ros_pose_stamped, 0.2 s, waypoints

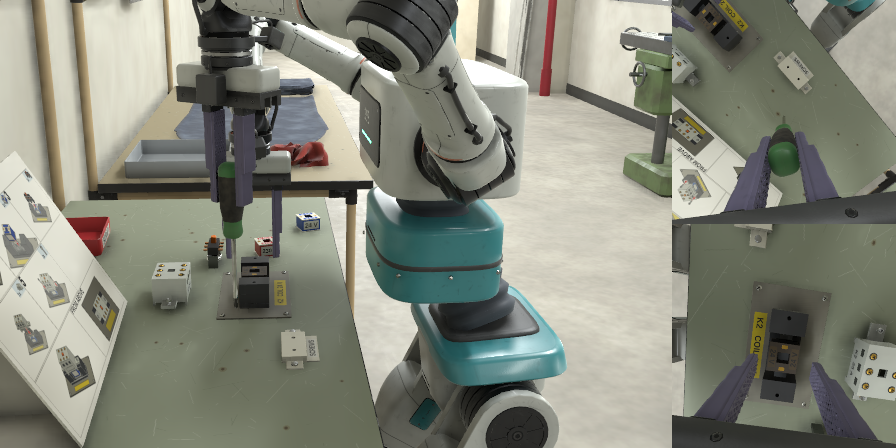R 330 -61 82, 0 0 -100, 100 -3 0, 66. L 356 203 255, 0 1 -100, -82 58 1, 29. Base. Camera 332 1204 538, -11 -94 -31, -99 11 1
right_pose: {position: {x: 0.3299, y: -0.0605, z: 0.0818}, orientation: {x: 0.716, y: 0.698, z: -0.001, w: 0.001}}
right_gripper: {position: 0.0656}
left_pose: {position: {x: 0.3563, y: 0.2030, z: 0.2551}, orientation: {x: -0.460, y: 0.888, z: 0.004, w: 0.002}}
left_gripper: {position: 0.0287}
base: {forward: 0.0000, left: 0.0000, turn_left: 0.000}

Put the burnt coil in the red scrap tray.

right_pose: {position: {x: 0.3284, y: -0.0585, z: 0.0712}, orientation: {x: 0.717, y: 0.698, z: 0.001, w: -0.002}}
left_pose: {position: {x: 0.3563, y: 0.2026, z: 0.2553}, orientation: {x: -0.460, y: 0.888, z: 0.004, w: 0.002}}
left_gripper: {position: 0.0189}
base: {forward: 0.0001, left: 0.0000, turn_left: 0.000}
